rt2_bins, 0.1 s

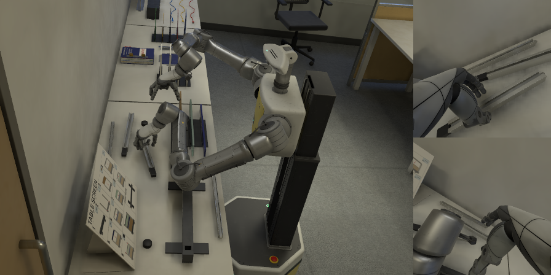R 556 -84 284, 0 0 -100, 100 0 0, 104, tips 9 -10 133, 26 112 135, 7 113 135, -11 44 71. L 631 0 58, -5 -13 -99, -93 -35 10, 43, tips 14 -21 134, 25 -81 135, 7 -81 135, -11 -44 72. Base. Camera 401 1528 1317, -3 -79 -61, -100 -4 9

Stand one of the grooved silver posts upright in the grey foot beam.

0 128 128 128 128 128 128 0 128 128 128 128 128 128 128 128 128 128 128 128 128 128 122 128 128 128 147 128 128 128 128 128 128 128 128 128 128 128 128 128 128 128
